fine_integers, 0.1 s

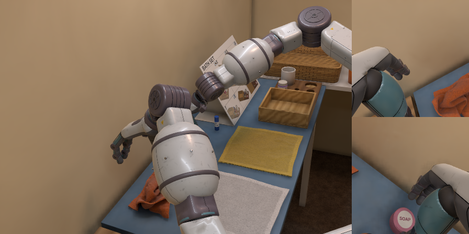R 881 -184 865, -1 0 -100, 100 9 -1, 72, tips 22 13 153, 30 105 155, 6 105 154. L 837 185 1034, 0 0 -100, -100 0 0, 119, tips 22 14 152, 30 -130 154, 6 -130 154. Camera 343 943 1693, 38 -77 -50, -91 -40 -8
88119,-18429,86504,-21145,-23079,92,7184,2157,1272,15333,2977,10516,15471,590,10475,15428,83688,18549,103426,22216,-22203,3,11900,2155,1358,15193,2990,-12959,15360,581,-13011,15448

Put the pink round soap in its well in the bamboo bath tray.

88270,-18397,85204,-21139,-23075,-44,6907,2157,1372,15333,2998,10376,15471,590,10375,15428,83719,18553,103403,22214,-22202,0,11900,2155,1358,15193,2990,-12959,15360,581,-13011,15448
